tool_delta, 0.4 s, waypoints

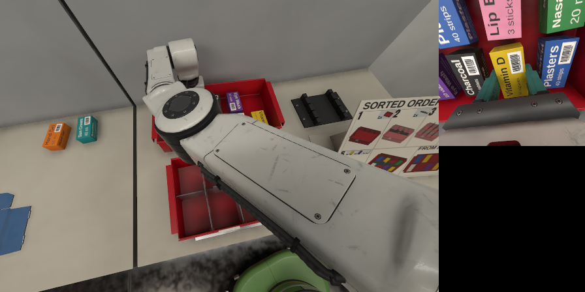R -104 561 451, -1 100 0, -98 -1 -19, 50. Base. Head -24 65. Camera 1413, 0 90 43, 100 0 0

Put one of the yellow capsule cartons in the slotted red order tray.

R507499407500500500493
